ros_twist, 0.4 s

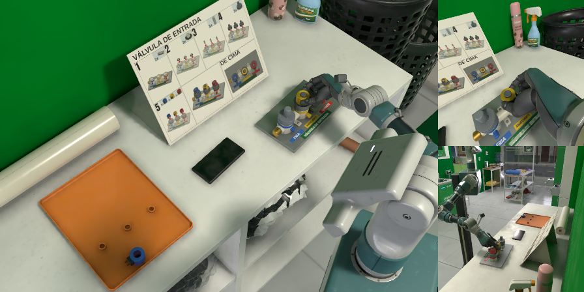R 316 -622 999, 70 22 -68, 31 -95 2, 17, tips 18 24 124, 16 68 125, 6 45 62, -10 43 56, -22 42 51. Base. Camera 147 392 2127, 23 -54 -81, -91 -41 1

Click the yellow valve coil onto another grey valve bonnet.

twist: {linear: {x: 0.000, y: 0.001, z: 0.002}, angular: {x: 0.00, y: 0.00, z: 0.00}}
gripper: {position: 0.022}
thumb: {thumb_x: -0.006, thumb_y: -0.107, thumb_z: 0.043}
index: {index_x: -0.016, index_y: 0.101, index_z: 0.046}
middle: {middle_x: 0.000, middle_y: 0.000, middle_z: 0.000}
ring: {ring_x: 0.000, ring_y: 0.000, ring_z: 0.000}
little: {little_x: 0.000, little_y: 0.000, little_z: 0.000}
cmd_vel: {linear: {x: 0.000, y: 0.000}, angular: {z: 0.000}}
